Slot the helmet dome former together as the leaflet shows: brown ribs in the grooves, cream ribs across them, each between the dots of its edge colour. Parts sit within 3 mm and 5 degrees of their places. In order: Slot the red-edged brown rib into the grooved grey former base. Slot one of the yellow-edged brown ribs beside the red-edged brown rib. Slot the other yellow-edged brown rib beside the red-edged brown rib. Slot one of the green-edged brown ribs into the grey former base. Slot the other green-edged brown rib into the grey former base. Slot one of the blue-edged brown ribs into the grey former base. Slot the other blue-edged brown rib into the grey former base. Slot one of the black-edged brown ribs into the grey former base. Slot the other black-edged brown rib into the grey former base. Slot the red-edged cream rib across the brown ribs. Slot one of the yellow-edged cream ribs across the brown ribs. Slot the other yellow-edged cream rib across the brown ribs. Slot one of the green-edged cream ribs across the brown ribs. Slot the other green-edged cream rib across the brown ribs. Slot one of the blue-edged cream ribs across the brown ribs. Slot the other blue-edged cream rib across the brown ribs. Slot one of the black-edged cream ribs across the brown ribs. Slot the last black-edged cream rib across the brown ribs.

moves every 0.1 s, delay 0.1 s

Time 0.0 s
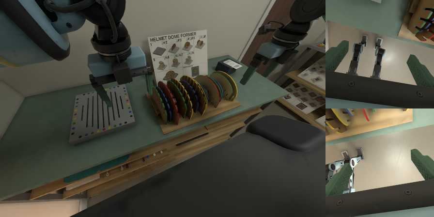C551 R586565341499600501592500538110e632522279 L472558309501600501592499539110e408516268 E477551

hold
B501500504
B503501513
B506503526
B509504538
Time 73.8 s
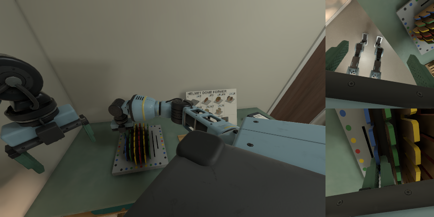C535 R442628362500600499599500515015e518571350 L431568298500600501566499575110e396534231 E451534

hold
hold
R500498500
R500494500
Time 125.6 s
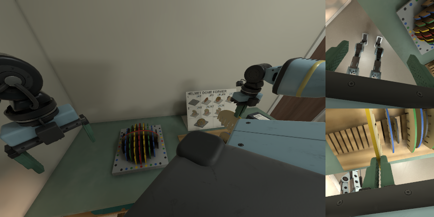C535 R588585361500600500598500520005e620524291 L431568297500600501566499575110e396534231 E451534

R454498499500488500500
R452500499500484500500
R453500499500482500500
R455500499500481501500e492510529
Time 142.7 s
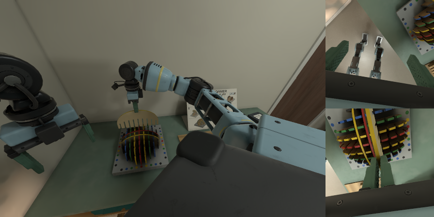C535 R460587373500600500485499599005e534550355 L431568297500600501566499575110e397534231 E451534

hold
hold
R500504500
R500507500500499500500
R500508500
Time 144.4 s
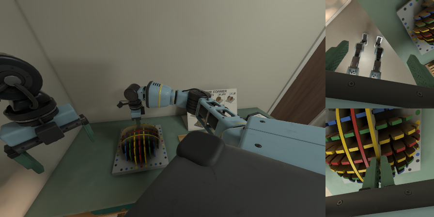C535 R460614373499600500484500599005e536563355 L431568297500600501566499575110e397534231 E451534

R500505500
R500503500
R500502500e500497500
hold
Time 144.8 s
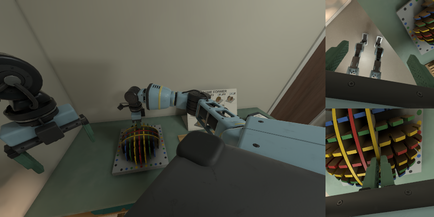C535 R460616373500600501484499599005e536563355 L431568297500600501566499575110e397534231 E451534

hold
hold
hold
R500500500500500500510
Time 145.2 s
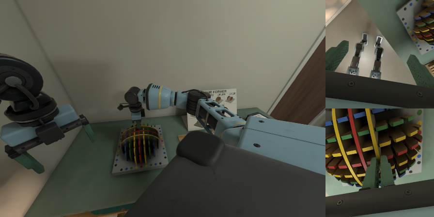C535 R460617373500600501484499599005e535563355 L431568297500600501566499575110e396534231 E451534

R500500500500500500508
hold
hold
hold
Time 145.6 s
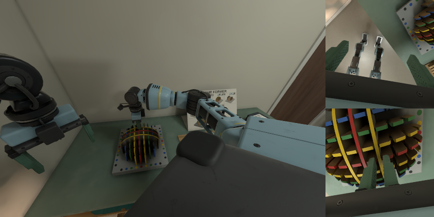C535 R460617373499600501484499599013e535563355 L431568297500600501566499575110e396534231 E451534

R500495500
R501490500
R504482500500500500503
R509479499
R519481499
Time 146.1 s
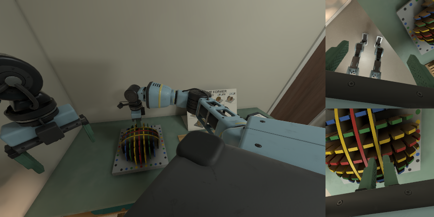C535 R461611373499600501484499599016e537560355 L431568297500600501566499575110e396534231 E451534

R529489499499501500500
R539496498499504500500
R547502498500506500500
R552504498500510500500
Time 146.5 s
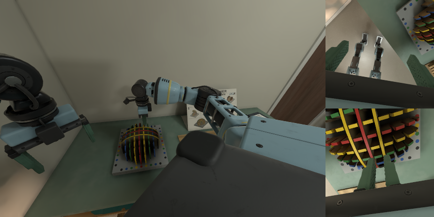C535 R475607373499600501488499599016e553559355 L431568297500600501566499575110e396534231 E451534

R554504497499514500500
R554504497499517500500
R554504497500518499500
R554504497500518499500
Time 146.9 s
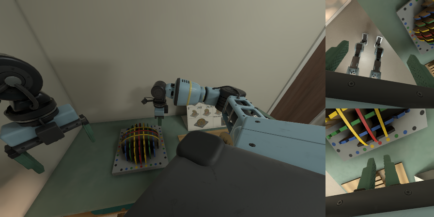C535 R500609371500600501512499599016e575556349 L431568297500600501566499575110e396534231 E451534

R555504498499518500500
R554504498499518500500
R554504498500519500500
R554504498500519500500
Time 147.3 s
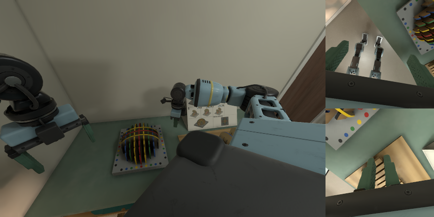C535 R524611370500600501539499592016e594549338 L431568297500600501566499575110e396534231 E451534

R555504497499518500500e536484467
R554504497499518500500
R554504498500518500500
R555504498500518499500
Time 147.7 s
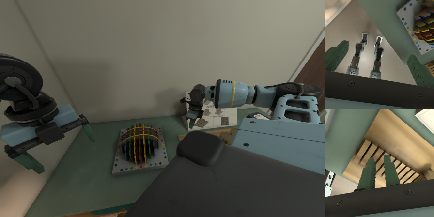C535 R544613370500600501560500580016e608542324 L431568297500600501566499575110e396534231 E451534

R554503498500518500500
R554504498500518500500e519488467
R554504497500518500500e516492469
R554504497500518500500e513493471
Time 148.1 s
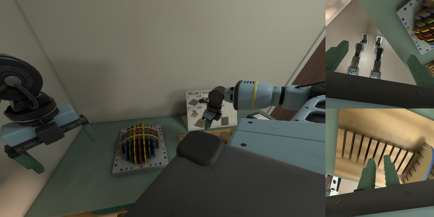C535 R568615368500600500579500562016e616537310 L431568297500600501566499575110e396534231 E451534

R555504498500518500500e511493474
R555504498500518499500e509495477
R554504498500518499500
R554504497500517500500
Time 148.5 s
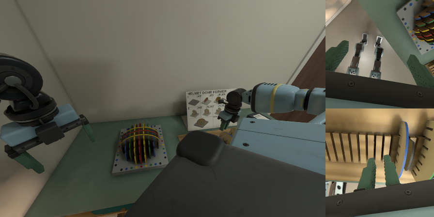C535 R594617367500600500594500535016e620534300 L431569298500600501566499575110e396534231 E451534

R553504498500515500500
R548504498500511499500
R542504498500507499500
R533506498
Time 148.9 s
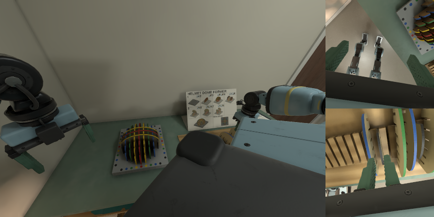C535 R613618366500600500598500519016e622534295 L431568298500600501566499575110e396534231 E451534

R525508499500501500500e502509498
R514508500
R505508500
hold
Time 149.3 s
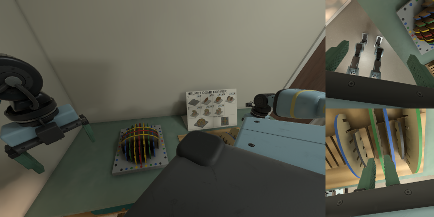C535 R622621366500600500598500518016e622537294 L431568297500600501566499575110e396534231 E451534

R500502500
hold
hold
R500502500
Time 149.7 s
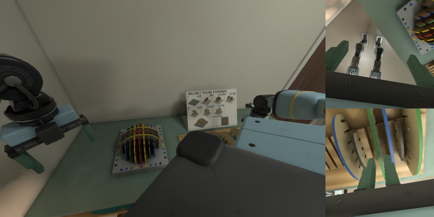C535 R622622366500600500598500518016e622537295 L431568297500600501566499575110e396534231 E451534

R500504500
R500508500500501500500
R500510500
R500509500
